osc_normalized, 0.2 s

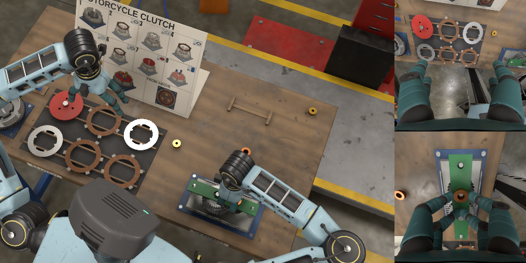R 350 -192 92, 1 0 -100, -100 10 -1, 22, tips 18 -17 131, 19 21 130, -19 5 131, -19 -7 131. L 431 200 308, 0 0 -100, 0 -100 0, 112, tips 19 66 131, 19 -66 131, -19 -66 131, -19 66 131. Base. Camera -135 -223 1466, 43 12 -90, 29 -96 1

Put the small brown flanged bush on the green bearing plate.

[0.000, 0.000, -0.002, 0.000, 0.000, 0.000, 0.51, 0.000, -0.032, 0.001, 0.000, 0.035, 0.002, 0.000, 0.041, 0.002, 0.000, -0.034, 0.002, 0.002, 0.000, -0.001, 0.000, 0.000, 0.000, -1.00, 0.000, 0.000, 0.000, 0.000, 0.000, 0.000, 0.000, 0.000, 0.000, 0.000, 0.000, 0.000, 0.000, 0.000, 0.000]
